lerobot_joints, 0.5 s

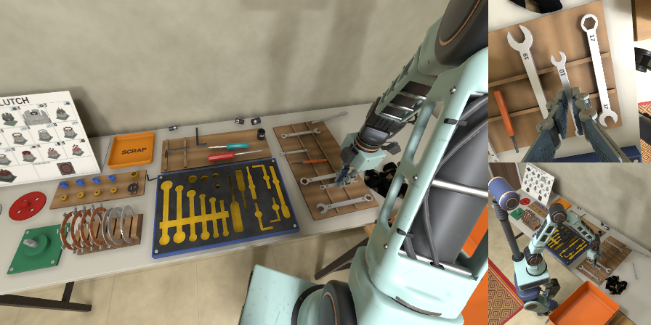R joints -5 28 -12 118 10 34 45, 451 -39 79, 0 0 -100, -86 -51 0, 9. Torso joints 352. Base. Camera -9 157 680, 58 18 -80, 30 -96 0
{"j1.pos": -4.8, "j2.pos": 28.2, "j3.pos": -12.0, "j4.pos": 118.2, "j5.pos": 10.0, "j6.pos": 34.4, "j7.pos": 45.1, "grip.pos": 7, "t1.pos": 352.1, "forward.pos": 0.0, "left.pos": 0.0, "turn_left.pos": 0.0}

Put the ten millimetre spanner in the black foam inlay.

{"j1.pos": -14.7, "j2.pos": 20.2, "j3.pos": -6.2, "j4.pos": 128.3, "j5.pos": 4.6, "j6.pos": 31.7, "j7.pos": 41.6, "grip.pos": 0, "t1.pos": 352.1, "forward.pos": 0.0, "left.pos": 0.0, "turn_left.pos": 0.0}
